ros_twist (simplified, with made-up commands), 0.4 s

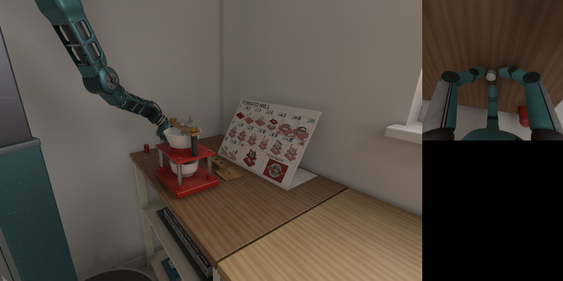R 506 -12 22, 15 -1 -99, -53 84 -9, 35, tips 0 -26 152, 19 11 151, -25 14 152. Base. Camera -294 -672 420, 83 45 -32, 47 -88 -1

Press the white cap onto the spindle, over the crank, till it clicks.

twist: {linear: {x: 0.004, y: 0.000, z: 0.059}, angular: {x: 0.01, y: 0.28, z: 0.00}}
gripper: {position: 0.042}
thumb: {thumb_x: 0.000, thumb_y: -0.004, thumb_z: 0.000}
index: {index_x: 0.005, index_y: 0.003, index_z: 0.000}
middle: {middle_x: 0.000, middle_y: 0.000, middle_z: 0.000}
cmd_vel: {linear: {x: 0.000, y: 0.000}, angular: {z: 0.000}}
